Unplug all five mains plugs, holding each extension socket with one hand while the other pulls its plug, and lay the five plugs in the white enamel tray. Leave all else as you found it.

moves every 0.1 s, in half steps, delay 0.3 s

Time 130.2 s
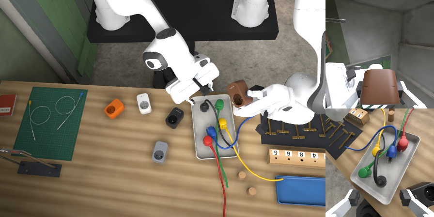C566 R513739365544579458418517446070e421645451 L541700346414450503550414498049e591653435

R493442484535498480500
R491446480535498480500 L500500500
R491448480535498482500
R491448478535498482500
R493446480535498482500
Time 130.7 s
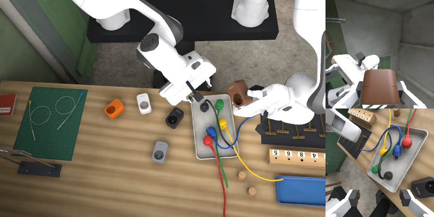C566 R511725362558580484424546454070e400650444 L541700346414450503550414498049e591653435

R493448478535498482500
R495450478535498482500 L488500501
R497450476535498482500 L470500502
R501450476535498482500 L446500503
R505450478535498482500 L432498502
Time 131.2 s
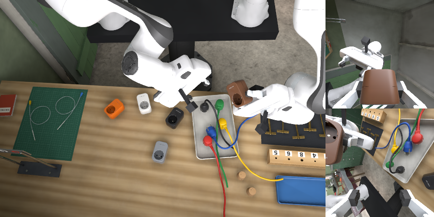C566 R509710357571570509434570472070e394658438 L541700346414450503550414498049e591653435

R517456481533498484500 L438500501
R535464484529500484500 L456498502
R554486499519500489500 L482500499
R557514513
R547526518502500500500 L498500502
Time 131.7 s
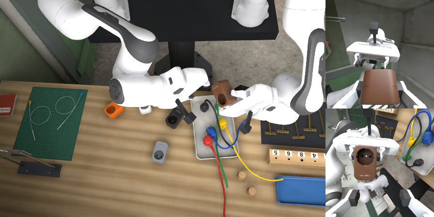C566 R513695350581550531448586498070e401669432 L526700346414450503550414498049e586652435

R533520512
R516510505 L498500500
hold
hold
R500500500500500500460 L500500500
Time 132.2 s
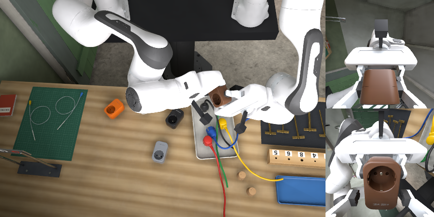C566 R523699353582547533450586502070e407672431 L525700346414450503550414498049e586652435

R500500502500500500460
R500502502500500500460
R500500500500500500460
R502498500500500500490
R502498500500500498490
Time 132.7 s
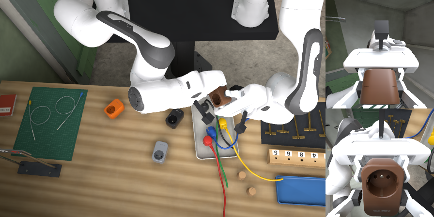C566 R523700353582547533450586502050e407672431 L525700346414450503550414498049e586652435

R502498500500500498490
hold
hold
hold
hold
L498502500500500500527
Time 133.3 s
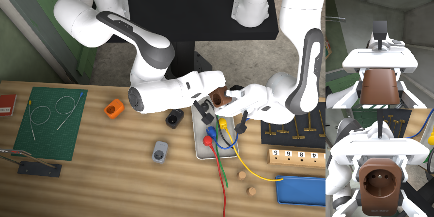C566 R524700353582547533450587502050e407672431 L525700346414450503550413498049e586652435

hold
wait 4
R494498500
R482490501
R462482498498500502500e468488504
R434476495498500504500
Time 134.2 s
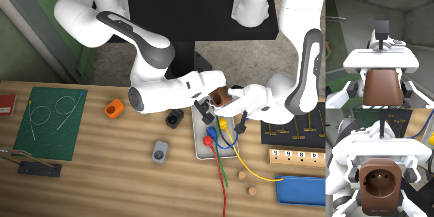C566 R524699354582546533450587502050e406672431 L525700346414450503550413498076e586652435

R411480493498504508500 L500500502500500498500
R401498485495508518500 L506500504500500492500
R405522479493510528500 L514502505499500486500
R411536475492512532500 L522506507499500476500
R413542474490514535500 L527510511498500466500
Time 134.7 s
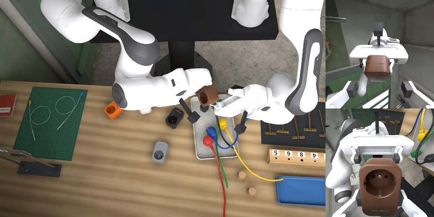C566 R505695352580553529444583502050e394664435 L525700347412452503548412498076e586651436

R417544476490516535500 L531508514498500462500
R419548474490514535500e491472520 L533510512500500462500
R420552472490514535500e497480516 L533510512500502462500
R420556472490514535500e503480514 L531508512498502462500
R425556474490514535500e507482514 L533510514498500462500
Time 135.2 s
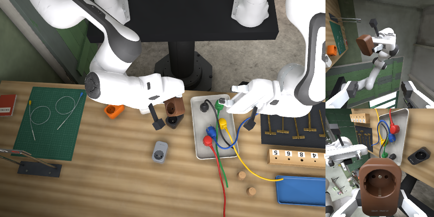C566 R484705346564575515424565504050e389655442 L532703349403476503524403499076e586643444

R427558476490516535500e511486509 L533510512498500462500
R429562476490516535500 L533508512498500462500
R433566475488514535500 L533508512498500462500
R437570477488514535500 L535510512498500460500
R441572479490514535500 L535510512500502460500
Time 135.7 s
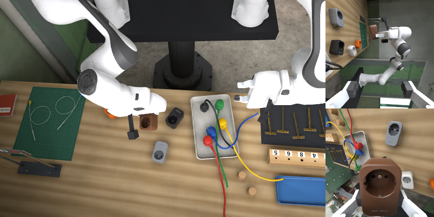C566 R460723338536593500407535513050e391651444 L542706353401515503485401501076e585635453

R445576481490514535500 L533508514500502462500
R451582481490514533500 L533510514498500462500
R461592486491510524500 L535510512498500462500
R473596489493506516500e509538474 L535510512500500462500
R486588495496502508500 L535510512500500462500
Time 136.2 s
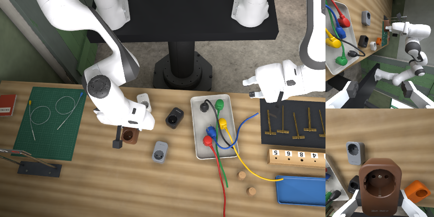C566 R445741333507599490403509523050e397653442 L551708356411546503454411502076e585630462

R500572500 L533508512498502462500
R504548500 L529508513498502466500
R502532502 L525506511499500472500
R500514500 L516506507501500480500
R500506500500500500514 L508502504501500488500
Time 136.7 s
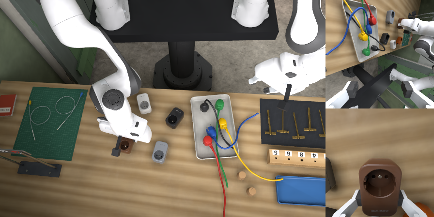C566 R440764331497599487404500526050e398662436 L561711360434575502425434503076e584626469

hold
R502500500
L500502500
hold
hold
